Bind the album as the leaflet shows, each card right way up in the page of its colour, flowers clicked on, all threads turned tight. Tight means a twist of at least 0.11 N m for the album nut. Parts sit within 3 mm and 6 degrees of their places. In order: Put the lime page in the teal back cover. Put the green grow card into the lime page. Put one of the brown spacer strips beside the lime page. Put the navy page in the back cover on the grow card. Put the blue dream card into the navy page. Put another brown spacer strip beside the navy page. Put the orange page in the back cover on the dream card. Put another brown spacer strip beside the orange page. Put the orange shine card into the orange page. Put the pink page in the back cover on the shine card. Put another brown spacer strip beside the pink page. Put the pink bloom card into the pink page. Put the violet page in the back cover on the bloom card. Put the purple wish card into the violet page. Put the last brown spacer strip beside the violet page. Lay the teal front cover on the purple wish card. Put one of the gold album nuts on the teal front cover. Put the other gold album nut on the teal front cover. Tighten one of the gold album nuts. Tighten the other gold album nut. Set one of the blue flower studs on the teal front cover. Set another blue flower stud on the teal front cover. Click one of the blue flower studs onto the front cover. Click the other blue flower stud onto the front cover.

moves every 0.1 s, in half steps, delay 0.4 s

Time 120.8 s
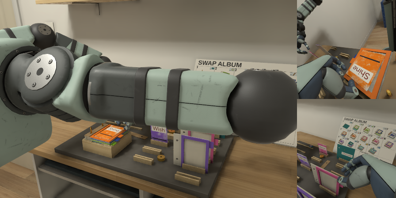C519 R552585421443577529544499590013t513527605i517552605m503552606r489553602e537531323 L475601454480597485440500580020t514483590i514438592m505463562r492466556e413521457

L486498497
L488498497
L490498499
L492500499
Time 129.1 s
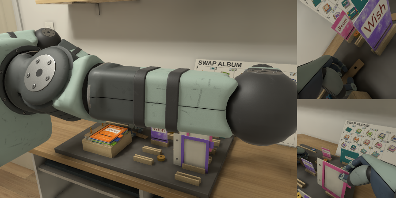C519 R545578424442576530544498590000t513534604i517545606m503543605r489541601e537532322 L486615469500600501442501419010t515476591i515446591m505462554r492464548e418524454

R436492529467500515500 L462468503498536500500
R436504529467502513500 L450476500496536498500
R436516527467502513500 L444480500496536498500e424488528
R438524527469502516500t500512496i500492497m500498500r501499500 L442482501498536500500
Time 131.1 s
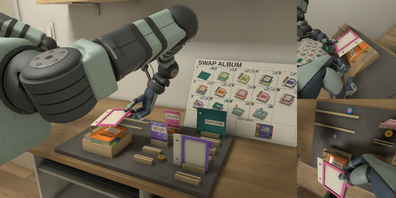C519 R479584454411526463518596523000t513534604i518545606m503543606r490541602e517513401 L439587472497600494406499535010t515476591i515446591m505462554r492464548e362502463

hold
hold
hold
hold
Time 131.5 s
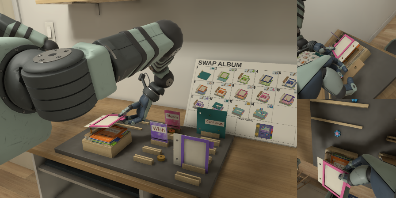C519 R475590456410516460513599512000t513534604i518545606m503543606r490541602e512520407 L437591472496600494411499546010t515476591i515446591m505462554r492464548e364503464

R504500498 L502500498
hold
R500500496
hold
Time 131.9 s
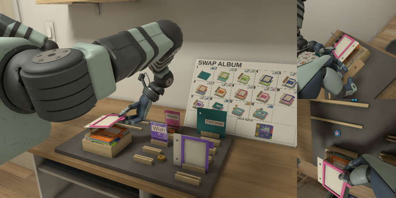C519 R475590455410517460513598512000t513534604i518545606m503543606r490541602e512520407 L437591472496600494412499547010t515476591i515446591m505462554r492464548e364503464

hold
R498500496502500502500 Lt500495498i500504500
R498504496504502502500t499512495i499493497m500497498r500498499
R498506496506504502500 L500498496
R500504494
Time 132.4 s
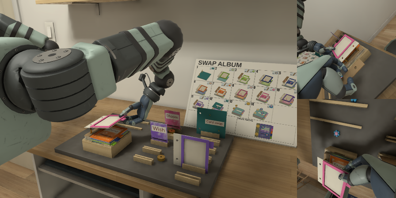C519 R476590455410517460513598512000t513534604i518545606m503543606r490541602e512520408 L437591472496600494412499547010t515476591i515446591m505462554r492464548e365503464

R498506494
R498510498502500500500
R498508498
R498504496
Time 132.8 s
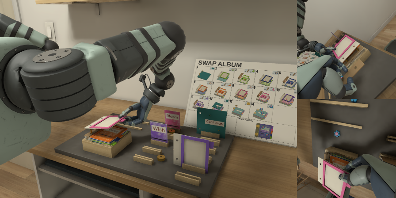C519 R475591455409516462512598514000t513535604i517545606m503543605r490541602e514521406 L437591472496600494412499547009t514476590i514446593m505462554r492464548e365503464

R498502496
R500502500
R502502500
R504502496
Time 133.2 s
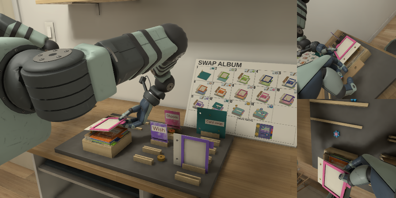C519 R475593455409517462512598515000t513535604i517545606m503543605r490541602e514522406 L437591472496600494412499547009t514476590i514446593m505462554r492464548e365503464

R500500496496500494500
R496498496493502485500
R494496498493502481500 Li501505497
R496496498495500484500
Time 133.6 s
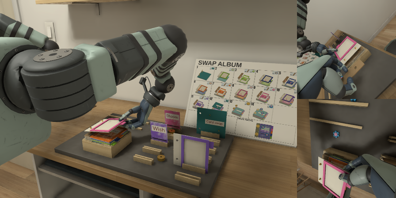C519 R475594455409517462511598515000t513535604i517545606m503543605r490541602e514522406 L437591472496600494412499547009t514476590i514446593m505462554r492464548e365503464

R498496498
R498498496498500498500
hold
hold
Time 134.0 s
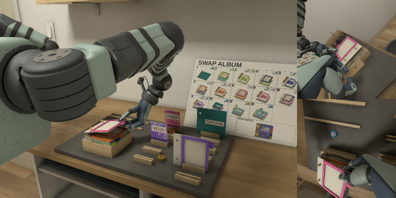C519 R475594455410523463520597511000t513535604i517545606m503543605r490541602e512520407 L437591472496600494412499547009t514476590i514446593m505462554r492464548e365503464

hold
hold
hold
R498498496
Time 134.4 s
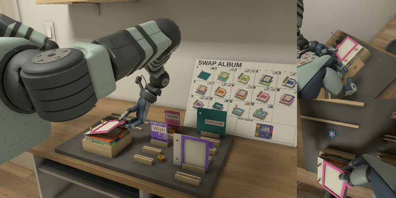C519 R475594455411526462524597510000t513535604i517545606m503543605r490541602e511518408 L437591472496600494412499547009t514476590i514446592m505462554r492464548e365503464

Lt501496499
hold
R500498496
hold
Rt500506498i500496498m500499499 L509500485502498500500
Rt499500500i500499500m500499500r500499500 L527500462504498500500
Rt500499500i500501500m500501500r500501500 L547502441504498502500
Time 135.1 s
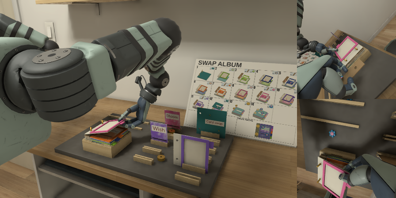C519 R475594455411526462524597510000t513535604i517545606m503543605r490541602e511518408 L437591472496600494412499547010t515477591i515447592m505462554r492464548e365503464

L558502428504496502500
Rt500499500i500501500m500502500r500502500 L553508432506496502500
Ri500501500r500502500 L540514447
Rt500495500i500505500m500505500r500505500 L525514466502498500500
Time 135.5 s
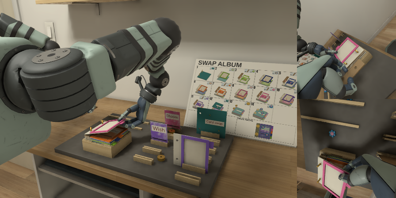C519 R475594455411526462524597510000t513533604i517546606m503544605r489541602e511518408 L441591467495600495411498546010t515477591i515447592m505462554r492464548e366503464

Rt500494500m500507500r500509500
Rr500508500
hold
R502496498
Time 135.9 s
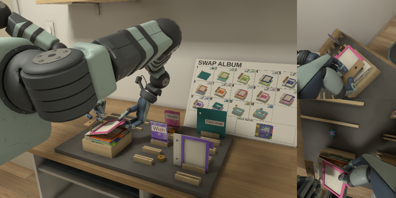C519 R475594455411526462524597510002t513532604i517548606m503546605r489543602e511518408 L452594454494600498410495544010t515477591i515447592m505462554r492464548e376502464

R510492501r500501500
R519490508
R531490512
R539482515504500496500
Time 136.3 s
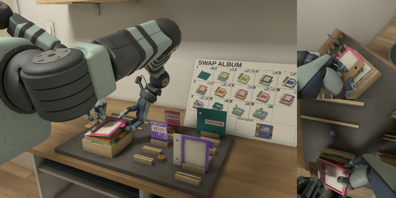C519 R475594455411526462524597510013t513527604i517552606m503552605r489552602e511518408 L452594453494600498410495543010t515477591i515447592m505462554r492464548e378502464

R541466515513498493500
R541460513521496490500i501500500
R539466511527494486500
R539476509531494484500
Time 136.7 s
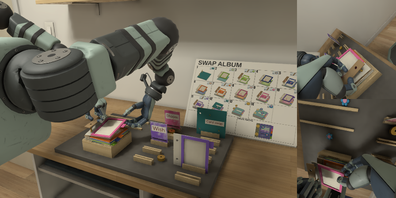C519 R480592457411526462524596510013t513526604i517552606m503552605r489552602e509518409 L452594453494600498410495544010t515477591i515447592m505462554r492464548e378502464

R539482509531494484500
R539486511531492482500
R539492511533492483500
R539498511533494485500e528498470
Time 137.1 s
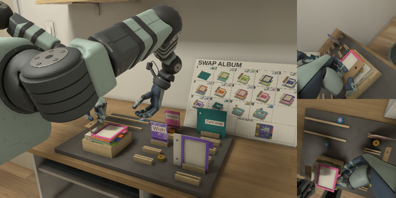C519 R490585461415540465532591527013t513526604i518552606m503552605r489553602e511511406 L452594453494600498410495544010t515477591i515447592m505462554r492464548e377502464

R541500509531494484500e528504472
R541502509531494482500
R539502511533494483500 Lt500495497
R539502511533494485500
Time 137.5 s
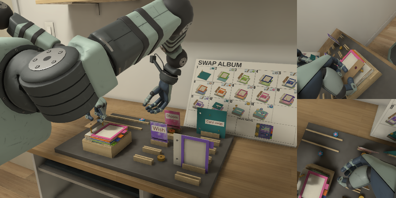C519 R499583464424558473541576550013t513526604i518552606m503552605r489553602e516506399 L452594453494600498410495544010t515477591i515447592m505462554r492464548e377502464

R539502509531494484500
R539504509531494482500 Lt500496498i501504498
R539504509533494483500
R539504509533494483500
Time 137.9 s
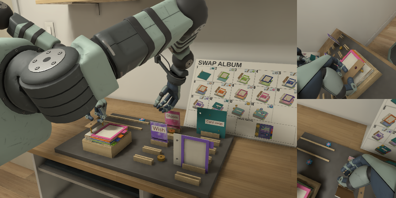C519 R509584467433573486546556569013t513526604i518552606m503552605r489553602e523505392 L452594453494600498410495544009t515476591i515446592m505462554r492464548e377502464

R539504509531494484500
R537506509531494484500
R533508509531494484500
R523510508529494486500
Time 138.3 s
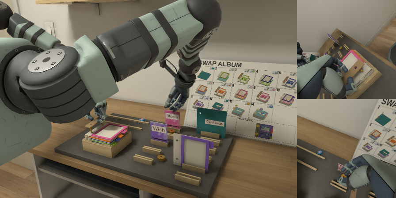C519 R519585470444583502548531582013t513526604i518552606m503552605r489553602e528507384 L452594453494600498410495544009t515476590i515446592m505462554r492464548e377502464

R508514505523496488500
R496512502515498491500
hold
hold
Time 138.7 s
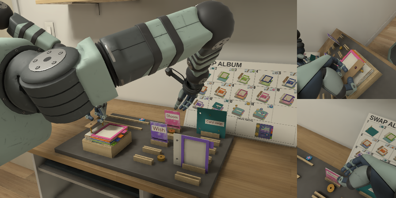C519 R527587473453586520546505588013t513526604i518552606m503552605r489553602e533511378 L452594453494600498410495544009t515476590i515446592m505462554r492464548e377502464

R498498500
hold
hold
hold
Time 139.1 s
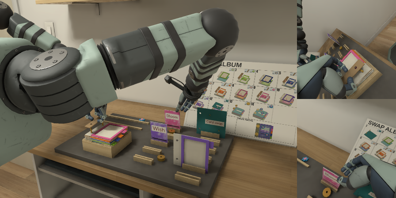C519 R528590474458587527545494589013t513526604i518552606m503552605r489553602e534514377 L452594453494600498410495544009t515476590i515446592m505462554r492464548e377502464

hold
R496498500
R496498502 L496498498
R496498500
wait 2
R492504499506498498500 L498508500502500500500
R484510501508498497500 L496518498
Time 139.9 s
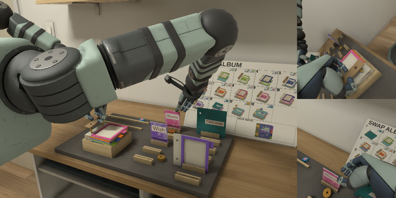C519 R528590474457586527545495589013t513526604i518552606m503552605r489553602e534514377 L452594453494600498410495544009t515476590i515446592m505462554r492464548e377502464

R482520505504500496500 L496520498
R483524507502500498500 L496516498
R490516505
L498502498
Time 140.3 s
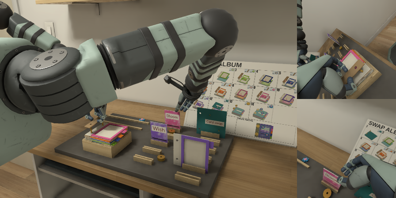C519 R527590475458586528544493589013t513526604i518552606m503552605r489553602e534515377 L452595453494600499410495544009t515476590i515446592m505462554r492464548e378502464

R498498498
L498498498
hold
hold
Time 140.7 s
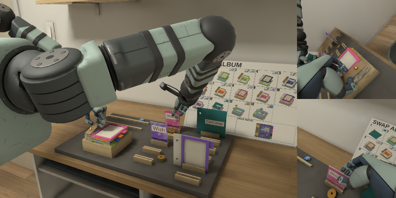C519 R524595476459586530544490589013t513526604i518552606m503552605r489553602e534518379 L451599453494600499410495543009t515476590i515446592m505462554r492464548e378504465

Rt500503500i500495500m501496500r500497500
Rt500505500i500493500m501495500r500495500
Ri500493499m500495500
Rt499505500i500493499m500494500r500495500
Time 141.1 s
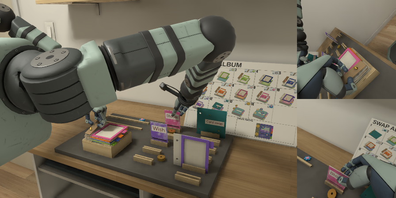C519 R524595476459586530544490589013t513526604i518552606m503552605r489553602e534518379 L452599453494600499410495544009t515476590i515446592m505462554r492464548e379504465

Rt499504500m500495500r500495500
R498494498t500505500m500495500r500495500
R496472500t500503499i499498499m500500499r500494500
R492448501t501508497i499495498m500499499r500495500
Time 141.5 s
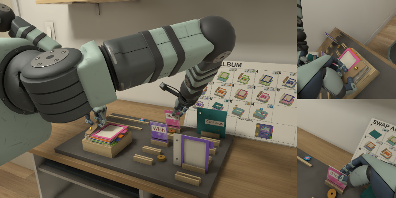C519 R524595476459586530544490589003t513531604i518545605m503547606r489548602e534518379 L452599453494600499410495544009t515476590i515446592m505462554r492464548e379504465

R474432504496500502500t502513495i499493497m500498498r501498499
R454430502490498505500t502513495r501498499
R442454492481498511500t501513495i499491497m500497499
R439484481473498516500r500499499
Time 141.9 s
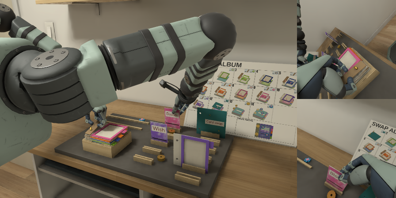C519 R524591476459586530544490589000t513532605i518543606m503544605r489542603e534516379 L452599453494600499410495544009t515476590i515446592m505462554r492464548e378504465

R442498475471496518500i499490496
R442500475471496518500e486492519
R442500473471496518500
R442500473471498518500
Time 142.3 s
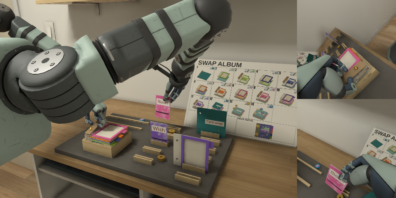C519 R514580475453586520544502590000t513534604i518544606m503543605r490541602e531507378 L451598453494600499410495544009t515476590i515446592m505462554r492464548e378504465

R446498476473498516500
R454500478477496514500
R473500488487498509500
hold
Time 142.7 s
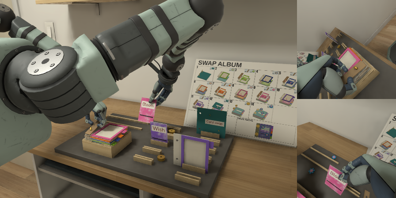C519 R501580469441581500539528588000t513533604i518543606m503543605r490542602e528504382 L452599453494600499410495544009t515476590i515446592m505462554r492464548e379504465

Lt499496499i501505498
hold
hold
R498498498
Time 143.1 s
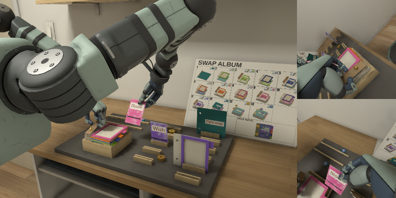C519 R493580465434575488535543583000t513533604i518543606m503543605r490542602e526502385 L451599453494600499410495544009t515476590i515446592m505462554r492464548e379504465

hold
L500498500500504500500
L502498500
hold
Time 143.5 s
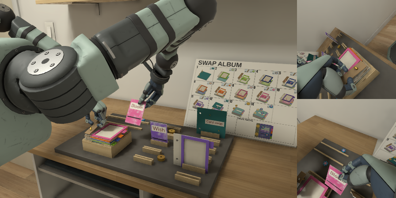C519 R493580465434575488535543583000t513533604i518543606m503543605r490542602e526502385 L452599453494600499410495544009t514476591i515446592m505462554r492464548e379504465

hold
Rt500512495r500500501 L498500500496500502500
L498502500490500505500
L500504500485500507500
Ri499492497r500497499 L500504500487500507500
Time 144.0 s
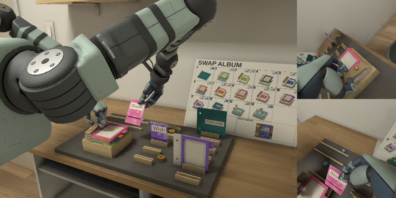C519 R493580465434575489535543583000t513533604i518543606m503543605r490542602e526502385 L452598453494600499411495545009t514477591i515447592m505462554r492464548e379504465

hold
L498498498
hold
hold
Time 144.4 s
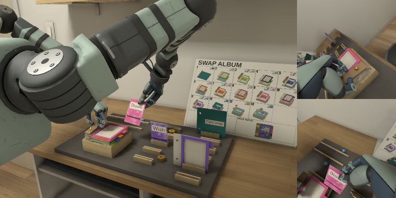C519 R493580465435575489535543583000t513533604i518543605m503543605r489542603e526502385 L452599453490599493411495545009t514477591i515447592m505462554r492464548e380506465

L498504500496500502500
L498508500492500503500
L498508500492500503500
L498506498494500504500
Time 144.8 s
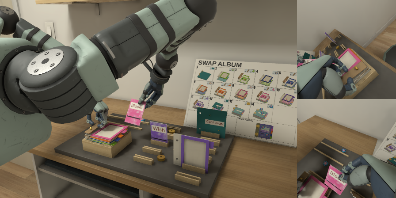C519 R493580465435575489535543583000t513533604i518543606m503543605r489541603e526502385 L452599453489599490411494546009t514477591i515447592m505462554r492464548e381507465

hold
hold
hold
Lt501495498i500504498
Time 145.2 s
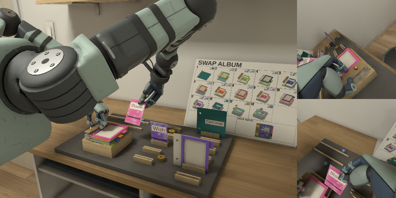C519 R493580465434575489535543583000t513533604i518543606m503543605r489541603e526502385 L452601453487598485411495546009t514477591i515447592m505462554r492464548e382508466

hold
Lt501498499i500502499
Lt499500500i501500500
Lt500501500
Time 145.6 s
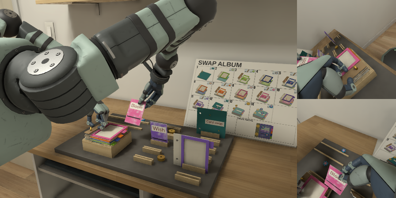C519 R493580465435575489535543583000t513533604i518543606m503543605r489541603e526502385 L452601453486598484411494546009t514477591i515447592m505462554r492464548e382509466

Li500499500
Lt500502500i500497500m500500501r500500501
Lt500505500i499494500m500501504r500501504
Rt500512496i499491496r501497499 Lt499508500i498491500m500500505r500502505
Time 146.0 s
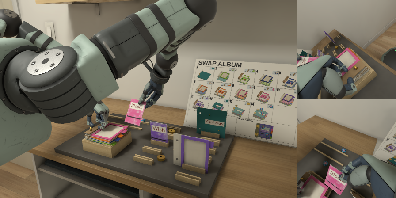C519 R493580465434575489535543583000t513533604i518543606m503543605r489541603e526502385 L452601453486598484411494546010t514477591i515446592m505462554r492464548e382509466

Lt499507500i498492500m500500505r500502505
Li499495499m500500504r500501503
Lr500500502
Lm500501502
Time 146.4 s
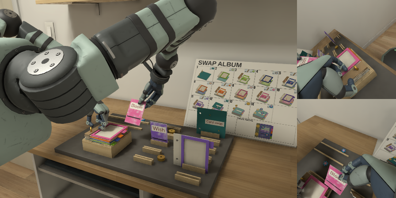C519 R493580465434575489535543583000t513533604i518543606m503543605r489541603e526502385 L452601453486598484411494546015t514480591i515442592m505463557r492465551e382509466

hold
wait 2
L498492498
L498480498
R490500495496500502500 L492468505e484488499
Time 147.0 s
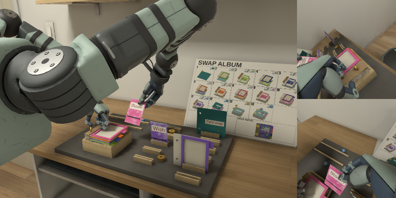C519 R493580465434575489535543583000t513533605i518543605m503542605r489540603e526502385 L452601453486598484411494546024t513486591i514436591m505464562r492466555e382509466

R475500488487498507500 L481458517504500496500
R459500483481498513500 L463462533509500493500
R450500478477498514500 L446476550513500489500
R446502476475498514500 L437486559515500487500
R446506476473498516500 L435488561515500489500
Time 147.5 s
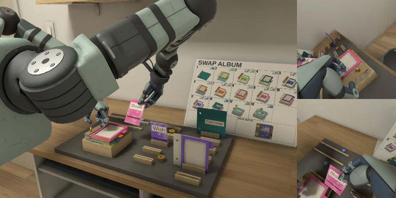C519 R492580465434574488535545583000t513533605i518543605m503542605r489540603e525502386 L451597454486598484411494546024t513486591i514436591m505464562r492466555e380507466

R450514478473496518500 L442490554513500491500
R456526478475496516500 L455492543511500491500
R469534484477498514500 L472494528506500494500
R483534489481498513500
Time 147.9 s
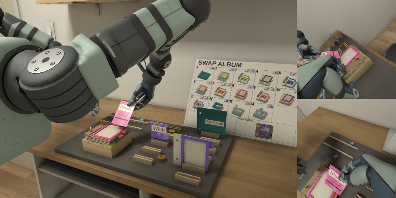C519 R482580460427564475528561574000t513533605i518543605m503542605r489540603e523503390 L441591464494600493411497545024t513486591i514436591m505464562r492466555e368502464

R494524494487500509500
R498510496 L500500496
R500502498500500500500
hold
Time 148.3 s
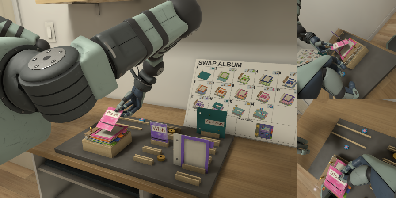C519 R472585456421548462518577561000t513533605i518543605m503542605r489540603e520508396 L431590475500600500411500545024t513486591i514436591m505464562r492466555e358501462

L500498498
hold
hold
R502498496 L502498498
